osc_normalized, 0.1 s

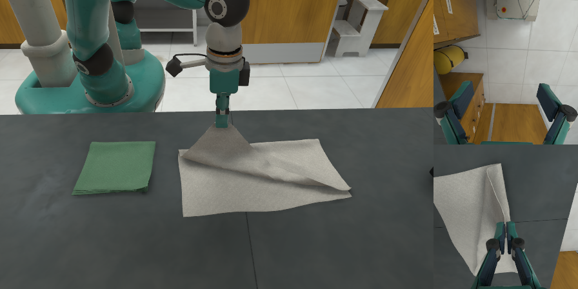R 411 -512 977, 0 0 -100, 4 100 0, 2. L 436 -53 1090, 0 0 -100, 0 100 0, 96. Camera 368 -983 1350, 5 73 -69, 100 -5 2

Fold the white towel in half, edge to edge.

[-0.019, -0.091, 0.083, -0.001, -0.001, -0.108, 0.91, 0.000, 0.000, 0.000, 0.000, 0.000, 0.000, -1.00]
